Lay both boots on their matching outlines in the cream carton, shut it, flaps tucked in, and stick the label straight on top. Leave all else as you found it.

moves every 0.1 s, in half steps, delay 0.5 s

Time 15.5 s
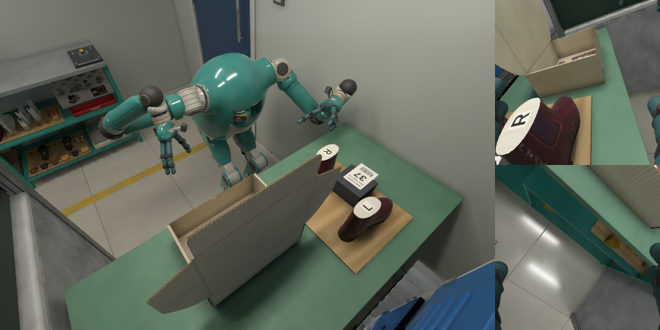C549 R435660404523592468480473406126t500425646i512574647m488574647e363651437 L562652440432521430440539570126t500575645i512426647m488426647e591704518

hold
R500496500 L500496500e505492507
R500484500e508502487 L500484500e515476518
R500472500e513498478 L498470501e520458527
R500460500499500498500e513484478 L500458500499500498500e520446527
R501448502e513472478 L501448502e521436522
R501496504e495496508 L501500502501500502500
Re491492516
R499498503498500501500
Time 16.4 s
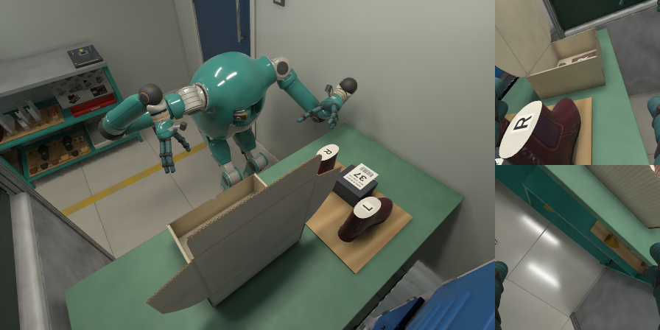C549 R435658404523592468480473406126t500425646i512574647m488574647e364651436 L562649440432521430440539570126t500575645i512426647m488426647e592701520

hold
L503500501
hold
hold
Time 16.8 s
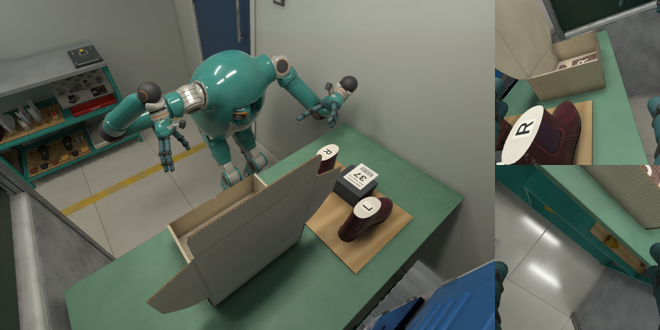C549 R434656404524592468479473406126t500425646i512574647m488574647e365650434 L561648440431520430440538570126t500575645i512426647m488426647e593698521

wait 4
B500499500
B500496500
R503500501 B500490500
B500484500
B500479500
B500474500
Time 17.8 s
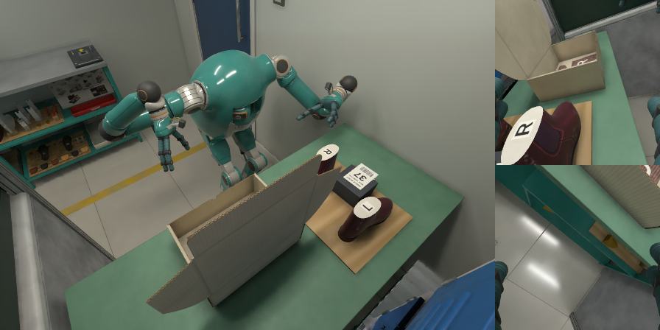C549 R434656403523592468480472406126t500425646i512574647m488574647e365650434 L561648440432520430440538570126t500575645i512426647m488426647e593698522

B500471500
B500468500
B500466501
B500464501
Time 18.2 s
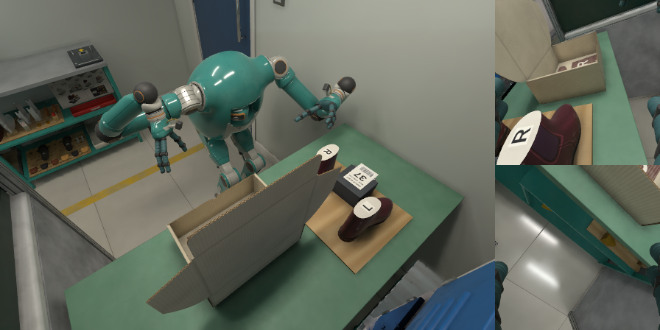C549 R431656401523592468480472406126t500425646i512574647m488574647e362650432 L558648437432520430440538570126t500575645i512426647m488426647e590698519

B500464500
B500465500
B500467501
B500469501
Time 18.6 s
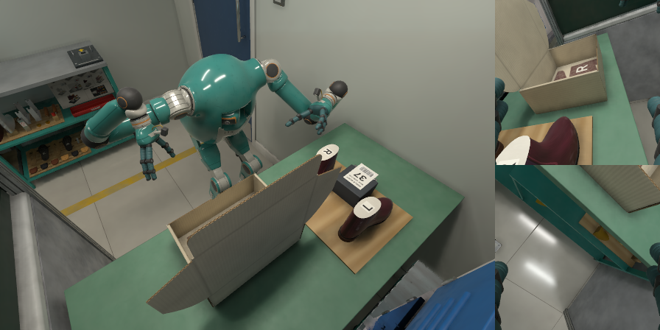C549 R419656392523592468480472406126t500425646i512574647m488574647e349650422 L546648428432520430440538570126t500575645i512426647m488426647e577698510

B500473500
B500477500
B500482500
B500487500
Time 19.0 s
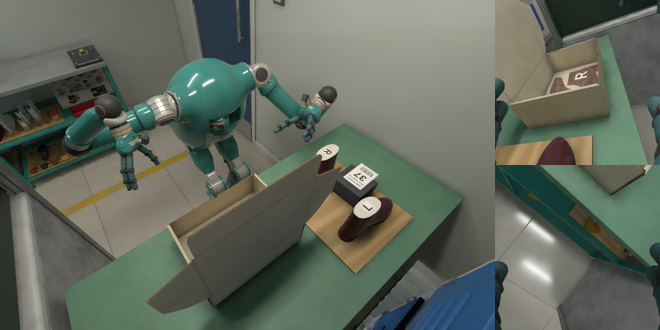C549 R406656382523592468480472406126t500425646i512574647m488574647e337650413 L533648419432520430440538570126t500575645i512426647m488426647e565698501

B500492500
hold
hold
hold
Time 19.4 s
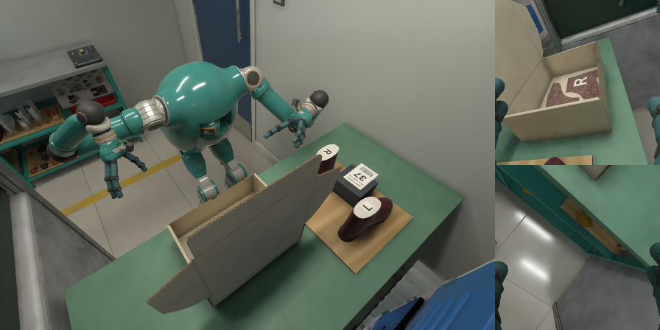C549 R398656376524592468480473406126t500425646i512574647m488574647e329650406 L525648413432520430440538570126t500575645i512426647m488426647e557698495

hold
hold
hold
hold
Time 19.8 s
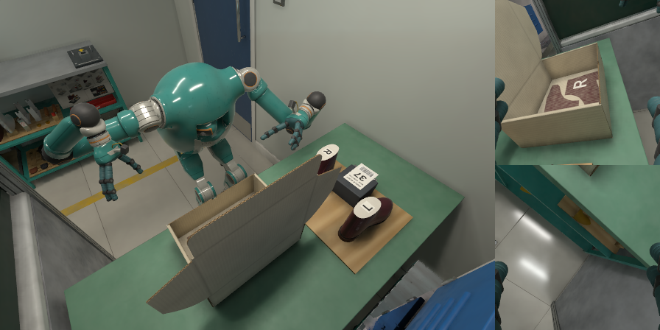C549 R397656375524592468480472406126t500425646i512574647m488574647e327650405 L524648412432520430440538570126t500575645i512426647m488426647e555698493

R500498500 L500498500
R500488500e507500489 L500486500e511480513
R500472500e513494483 L498470501e517458524
R501460502499500498500e513482483 L499458503499500498500e516444526
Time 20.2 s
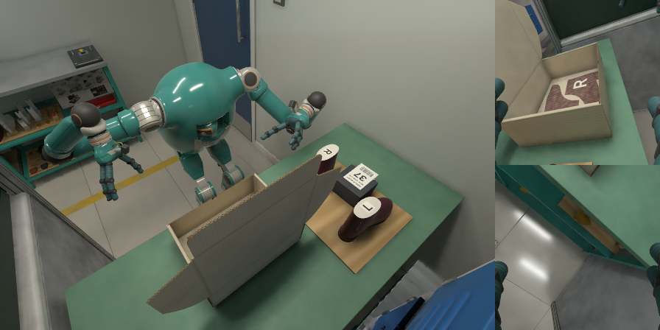C549 R397656375523592468480472406126t500425646i512574647m488574647e327650405 L524648412432520430440538570126t500575645i512426647m488426647e555698493

R501450502e513470483 L501448502497500499500e514436522
R498444501e510458486 L500442500e515432518
R500450500498500501500e504456494 L500450500e507440514
R500456500e498458501 L498456501500500500500e501446515
R498456501e499458503 L499456503e498446513
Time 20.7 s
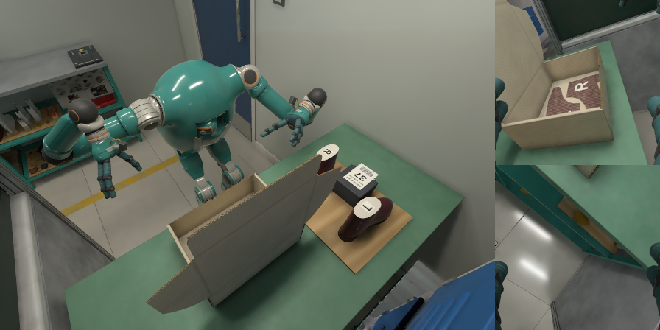C549 R397652375524592468480472406126t500425646i512574647m488574647e329650403 L523643412432520430440539570126t500575645i512426647m488426647e557693496

R498456501e499458503 L501456502e498444513
R501458502e499460503 L500458500e497446514
R501460502e499460503 L500460500499500498500e495446515
R500462500e498462505 L500462500e491448516
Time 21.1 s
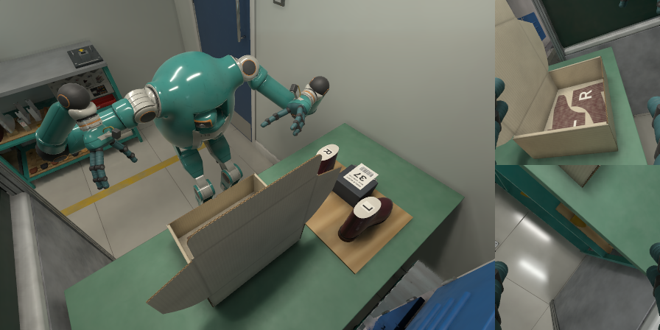C549 R396639375524591467480471406126t500425646i512574647m488574647e330639400 L523630412432520430440540569126t500575645i512426647m488426647e560677500

R500466500e498464505 L500466500501500502500e487448517
R501474497e495466510 L501478497e482452521
R501490497503500501500e495478510 L503496497503500501500e485470518
R501504497e499492503 L503508497e493490509
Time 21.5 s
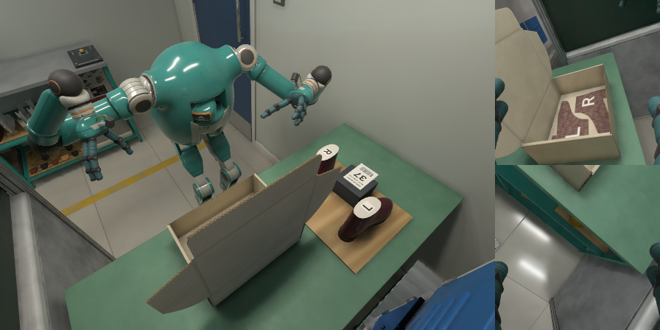C549 R396629375524591467480471406126t500425646i512574647m488574647e330630401 L523620412432520429440540569126t500575645i512426647m488426647e559664503

L501510497503500501500
hold
hold
hold
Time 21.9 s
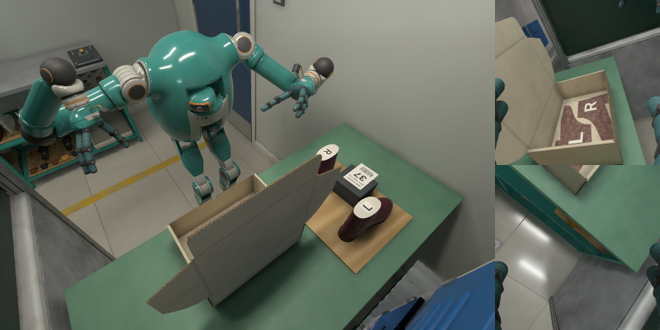C549 R396624375524591467480472406126t500425646i512574647m488574647e329622402 L523615412432520430440540569126t500575645i512426647m488426647e556655507

B503498496
B512492485
B526484468
B537476454
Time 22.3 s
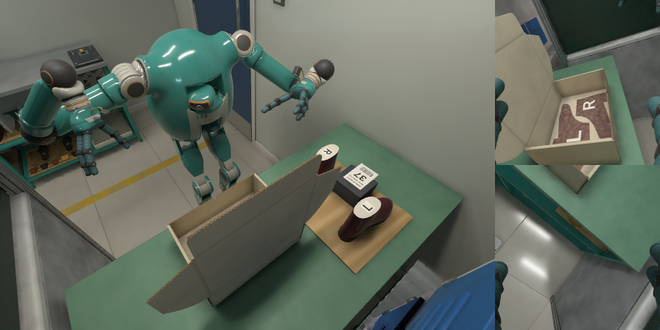C549 R397625375524592468480473406126t500425646i512574647m488574647e330623402 L524617412432520430440538570126t500575645i512426647m488426647e556655507

B542472447
B541472448
B534477457
B523485472
